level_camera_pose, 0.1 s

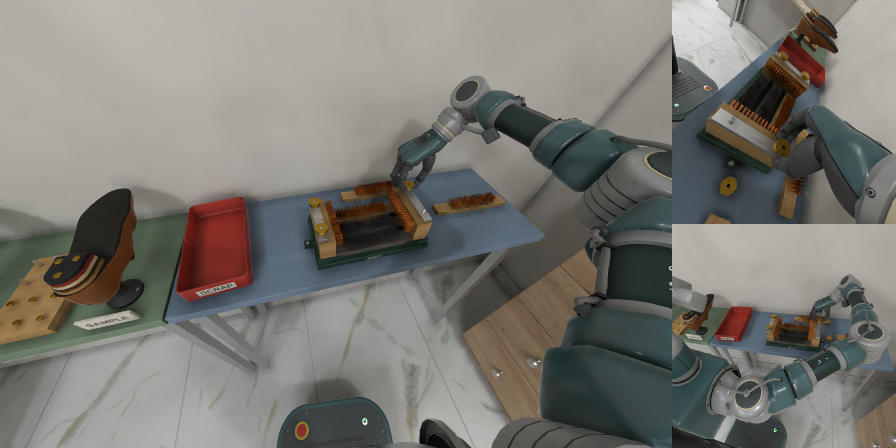R 194 378 475, 0 100 0, -97 0 -24, 21, tips 16 29 124, 24 64 125, 6 66 125, -10 40 64, -21 39 58. Base. Camera 1298, 0 75 66, 100 0 0
R548595369500600500403500476021t500500500i500500500m500500500r500500500l500500500 B500500500

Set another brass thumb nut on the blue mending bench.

R548594369500600500403500475006t500516495i499493498m499490496r500500497l501500497
